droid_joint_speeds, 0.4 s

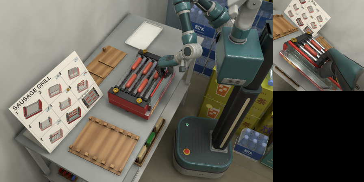R joints 129 7 -111 135 -102 80 -41, 357 58 177, 4 1 -100, 98 -19 4, 2, tips 15 36 124, 21 54 125, 4 53 124, -13 50 121, -28 52 109. Torso joints 623. Base. Camera 382 955 1196, 8 -61 -79, -99 -13 1

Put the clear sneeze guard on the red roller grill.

[-0.02, -0.02, -0.03, 0.00, -0.03, -0.01, 0.03, 1.00, 0.002, -0.041, 0.015, 0.002, 0.030, 0.012, 0.000, 0.010, 0.003, -0.001, 0.010, 0.004, 0.000, 0.000, 0.000, 0.000, 0.000, 0.000, 0.000]
